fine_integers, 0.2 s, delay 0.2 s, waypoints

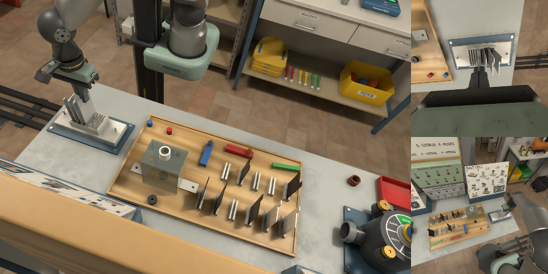R -129 -455 152, 2 0 -100, -100 2 -2, 1. Base. Camera 296 -895 757, -7 59 -81, 95 28 13
-12863,-45511,15249,-21898,22301,-284,88,0,0,0

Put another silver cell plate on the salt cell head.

-12856,-45603,14191,-21966,22238,-285,0,-64,11,0
